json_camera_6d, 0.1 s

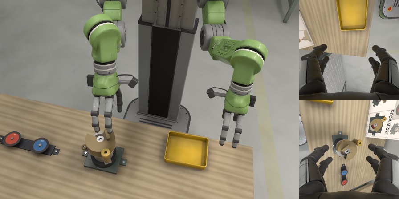R -122 55 763, -1 88 47, -14 46 -88, 98, tips 18 -58 147, 18 56 147, -18 56 147, -18 -56 147. L 255 93 816, -2 81 58, 29 -55 78, 114, tips 18 66 147, 18 -64 148, -18 -64 148, -18 64 148. Base. Camera 859, 3 -62 -78
{"right": {"position": [-0.122, 0.055, 0.763], "rotation": [0.990, 0.076, -0.122, -0.143, 0.462, -0.875], "gripper": 0.098, "thumb": [0.018, -0.058, 0.147], "index": [0.018, 0.056, 0.147], "middle": [-0.018, 0.056, 0.147], "ring": [-0.018, -0.056, 0.147]}, "left": {"position": [0.255, 0.093, 0.816], "rotation": [-0.958, -0.182, 0.221, 0.285, -0.552, 0.783], "gripper": 0.114, "thumb": [0.018, 0.066, 0.147], "index": [0.018, -0.064, 0.148], "middle": [-0.018, -0.064, 0.148], "ring": [-0.018, 0.064, 0.148]}, "base": [0.000, 0.000, 0.000]}

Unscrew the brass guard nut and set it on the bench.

{"right": {"position": [-0.128, 0.061, 0.756], "rotation": [1.000, 0.014, 0.012, 0.004, 0.454, -0.891], "gripper": 0.082, "thumb": [0.018, -0.052, 0.147], "index": [0.018, 0.044, 0.147], "middle": [-0.018, 0.044, 0.147], "ring": [-0.018, -0.044, 0.147]}, "left": {"position": [0.208, 0.107, 0.798], "rotation": [-0.766, -0.375, 0.523, 0.640, -0.366, 0.675], "gripper": 0.104, "thumb": [0.018, 0.059, 0.148], "index": [0.018, -0.055, 0.149], "middle": [-0.018, -0.055, 0.149], "ring": [-0.018, 0.055, 0.149]}, "base": [0.000, 0.000, 0.000]}
